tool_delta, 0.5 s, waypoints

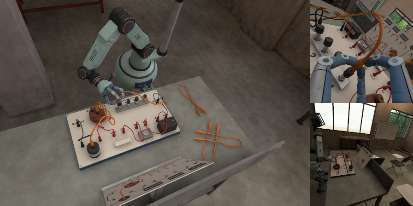R -97 917 712, 79 24 -56, -54 -15 -83, 15, tips 0 -18 132, 13 8 131, -13 7 132. Base. Camera 1047, 8 79 61, 99 -10 0

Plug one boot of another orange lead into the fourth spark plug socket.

R499500500500500500485t500510493i496493496m503495497 B500500500
